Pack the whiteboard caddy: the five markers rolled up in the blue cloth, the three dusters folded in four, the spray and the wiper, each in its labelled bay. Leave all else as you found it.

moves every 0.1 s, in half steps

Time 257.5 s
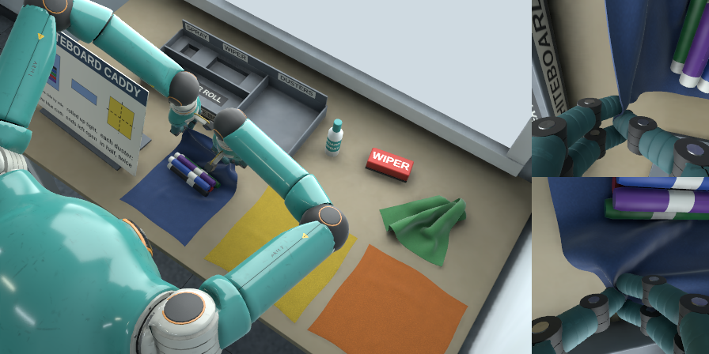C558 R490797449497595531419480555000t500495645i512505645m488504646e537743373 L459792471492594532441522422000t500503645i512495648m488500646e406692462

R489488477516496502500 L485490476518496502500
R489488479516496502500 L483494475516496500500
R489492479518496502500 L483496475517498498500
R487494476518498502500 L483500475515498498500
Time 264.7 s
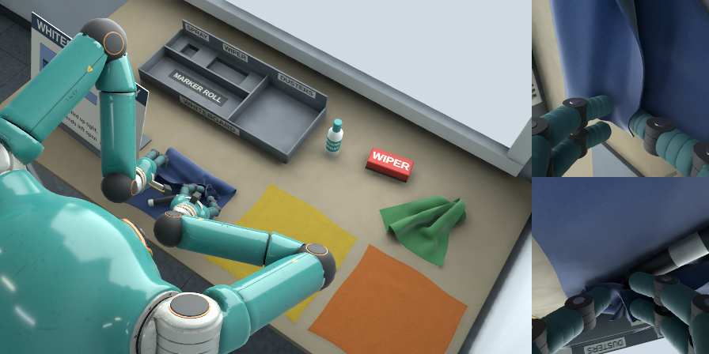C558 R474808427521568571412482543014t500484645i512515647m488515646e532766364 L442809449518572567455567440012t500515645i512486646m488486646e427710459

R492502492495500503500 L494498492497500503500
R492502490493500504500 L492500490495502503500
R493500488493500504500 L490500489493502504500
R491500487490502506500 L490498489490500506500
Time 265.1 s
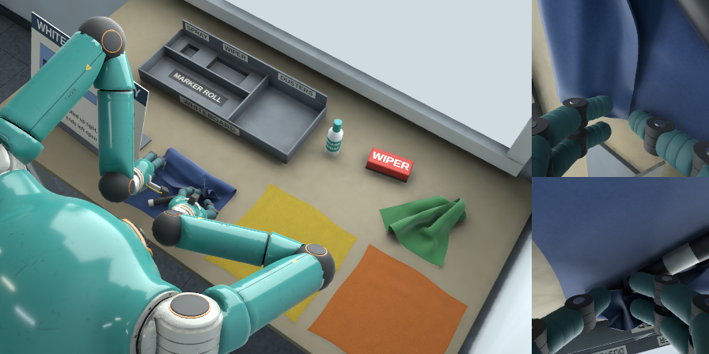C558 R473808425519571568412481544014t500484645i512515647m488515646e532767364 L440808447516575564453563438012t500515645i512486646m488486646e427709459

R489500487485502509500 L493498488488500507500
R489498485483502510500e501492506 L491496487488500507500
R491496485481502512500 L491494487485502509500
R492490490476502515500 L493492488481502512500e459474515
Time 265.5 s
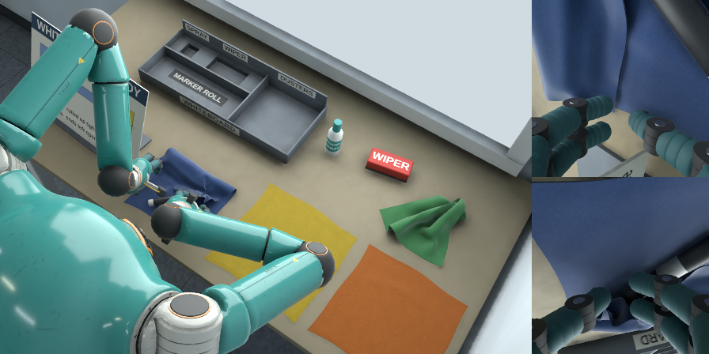C558 R470808421514580558414480548014t500484645i512515647m488515646e532766365 L438808444512582556449554433012t500515645i512486646m488486646e423704460

R492486490471500516500 L495486488476500515500e441472521
R492480490471500518500 L493480488473500516500
R492476490473502518500 L493476488473502516500
R494480490478502515500 L497478489478502513500
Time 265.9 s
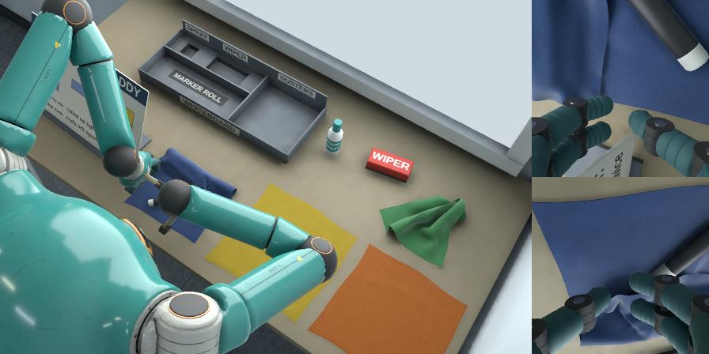C558 R468804419503592540417480552014t500484645i512515647m488515646e533763367 L437804441502592540443534425012t500515645i512486646m488486646e411696463

R496484493483500510500 L498482491484500508500
R499490498491500504500
R500496500 L500496500498500501500
L500500500
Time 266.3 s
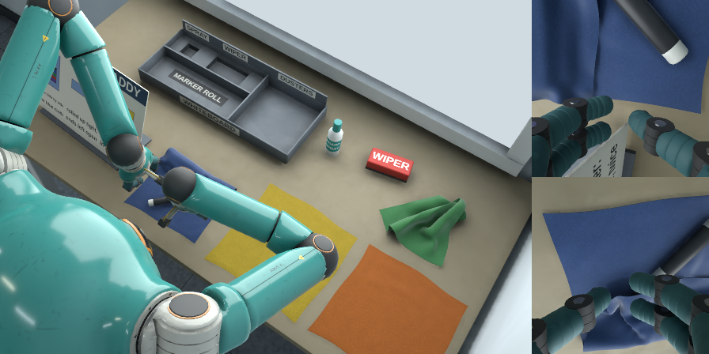C558 R467802418499595533418480554014t500484645i512515647m488515646e533761368 L436802440499595533442526423012t500515645i512486646m488486646e408692462

hold
Rt500496500i500504500m500504500 Lt500505500i500495500m500495500
R501500496500500502500t500492500i500508500m500508500 L502498499498494500500t500512500i500488500m500488500
R504498493497500503500 L506496493494488499500
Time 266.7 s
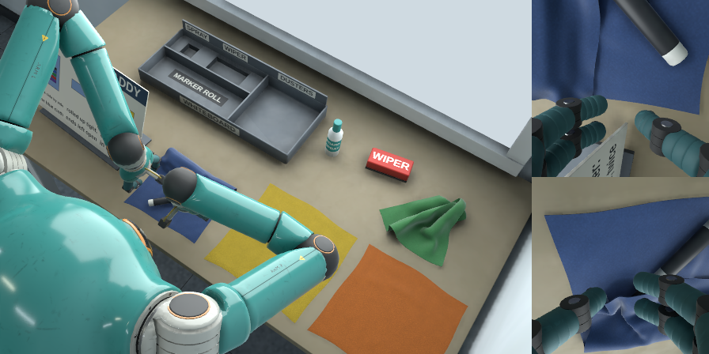C558 R468802417498595532419480554024t500479645i512520647m488520646e533761367 L437801439498595531445525421026t500523645i512479646m488479646e408692462

R509494488497500505500 L509494488491482496500
R512492484496500507500 L512494486489476495500
R513494482496500509500 L510494486487474495500
R513494482494500509500 L512496486487474495500
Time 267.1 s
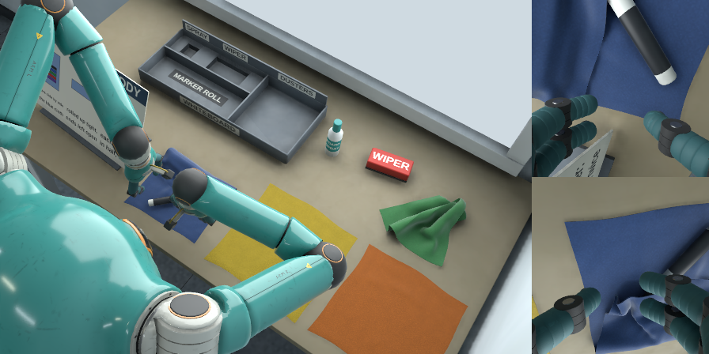C558 R470800414493595529420477555030t500476645i512523647m488523647e537761363 L439800436497597522461519410036t500527645i512475646m488474646e405692463

R513494482494498509500 L511498488487474495500
R512492484496498507500 L510498486487474495500e486500505
R514492485496500507500 L510498486489474495500e491500504
R513494482494500509500 L511500488489472495500e493504502
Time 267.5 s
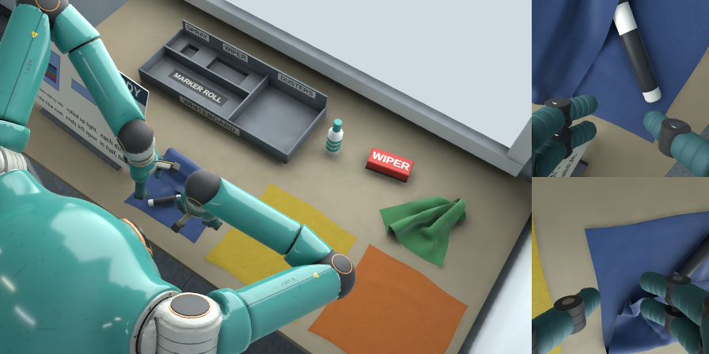C558 R473798410487596526421474555030t500476645i512523647m488523647e541760358 L441800433498599513480512403036t500527645i512474646m488474646e402693464

R513494482494500509500 L509502490491472496500
R512494484494500507500 L509504490493472496500
R512492484496500507500 L509504490493472496500
R513494482496500509500 L509508490492472498500
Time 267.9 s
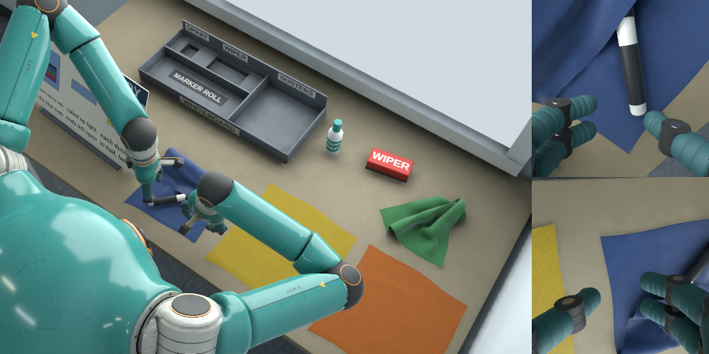C558 R475797406481596522422471556030t500476645i512523647m488523647e544760353 L443801430498600506502506400036t500527645i512474646m488474646e401694465

R513494482494500509500 L509508490492472498500
R512494484494500507500 L507510489493472496500
R511494488497500505500 L506508493495478497500
R508496492497500503500 L505506495496486499500
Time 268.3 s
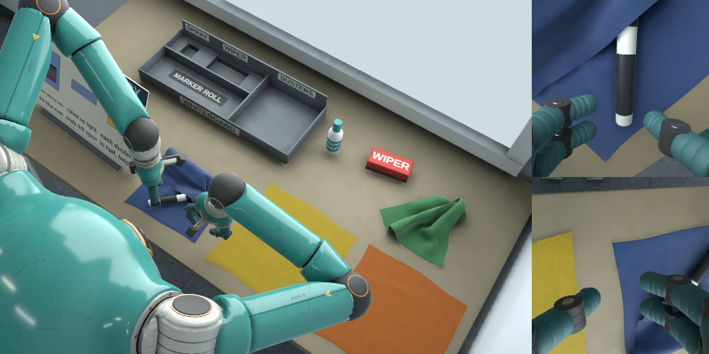C558 R478796403476595519424469557030t500476645i512523647m488523647e547759347 L445803429500600501520501402036t500527645i512474646m488474646e401697466

R503498495 L503502497498492500500
R500500498500500502500
hold
hold
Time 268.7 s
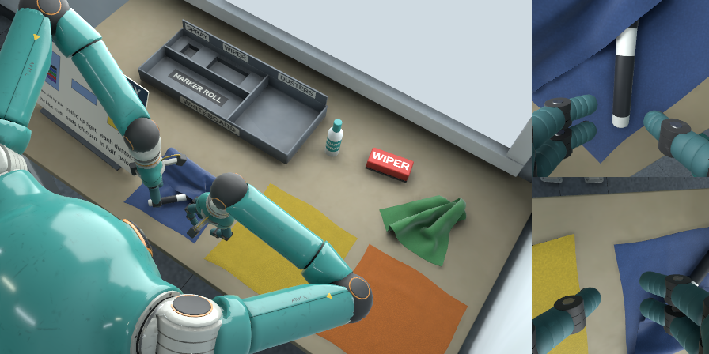C558 R478795402475595519424469557030t500476645i512523647m488523647e547759346 L445803428500600500523500403036t500527645i512474646m488474646e401698466

L500506500
L502512500
L502518500
L502520499
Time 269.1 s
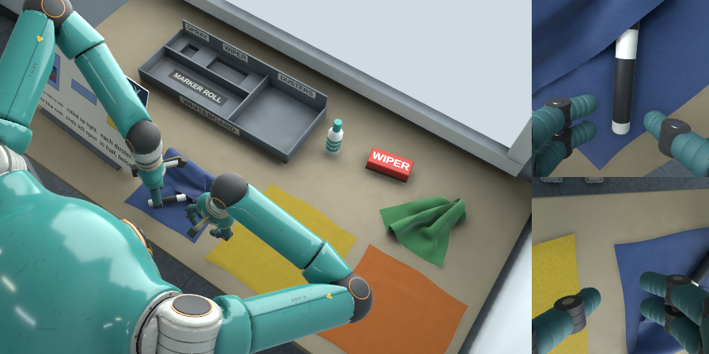C558 R478795402475595519424469557030t500476645i512523647m488523647e547759346 L445806428500600500522500403036t500527645i512474646m488474646e402700467

L504522499e514510501
Re502492500 L504522499e515512499
L502518500e508512502
L502512500e503508503
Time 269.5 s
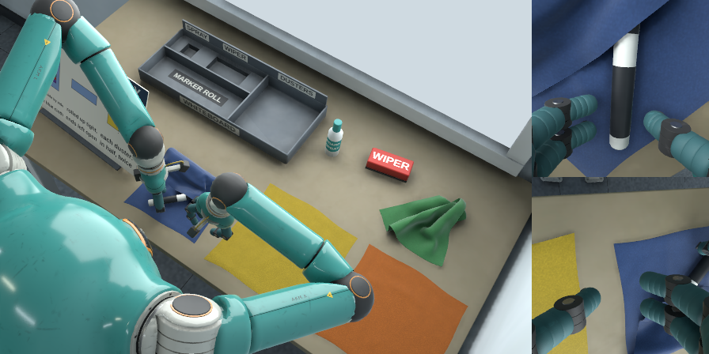C558 R478795402475595519424469557030t500476645i512523647m488523647e548758346 L446810428500600500523500403036t500527645i512474646m488474646e405702467

Le501506502
L500502500
hold
L500502500
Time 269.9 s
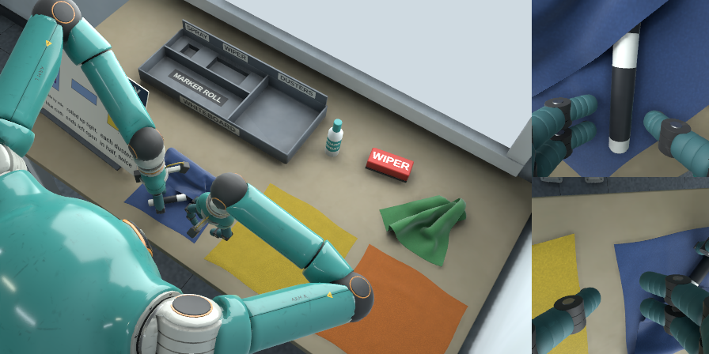C558 R478795402475595519424469557030t500476645i512523647m488523647e548758347 L446810428500600500522500403036t500527645i512474646m488474646e405704467

Lt500496500i500503500m500504500
Li500504500
Lt500496500m500504500
Lt500496500i500504500m500504500
Lt500496500i500504500m500504500
